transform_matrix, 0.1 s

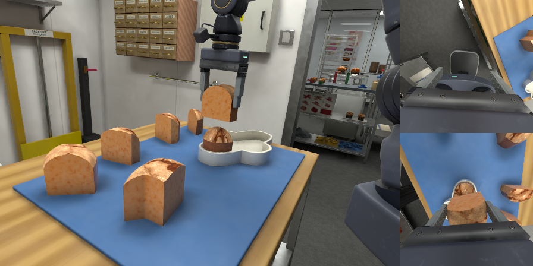R 237 -542 172, 1 0 -100, 48 -88 0, 88. L 349 -9 317, 0 0 -100, 0 -100 0, 110. Base. Camera 534 0 281, -40 -86 -31, -92 39 7
right matrix: 0.879 0.477 0.009 0.237 0.477 -0.879 0.004 -0.542 0.010 0.000 -1.000 0.172; gripper: 0.088
left matrix: 1.000 0.000 -0.002 0.349 0.000 -1.000 0.002 -0.009 -0.002 -0.002 -1.000 0.317; gripper: 0.110
base: 0.000 0.000 0.000

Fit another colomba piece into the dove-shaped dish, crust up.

right matrix: 0.937 0.350 0.004 0.213 0.350 -0.937 0.006 -0.545 0.006 -0.004 -1.000 0.165; gripper: 0.086
left matrix: 1.000 0.000 -0.001 0.349 0.000 -1.000 0.001 -0.009 -0.001 -0.001 -1.000 0.317
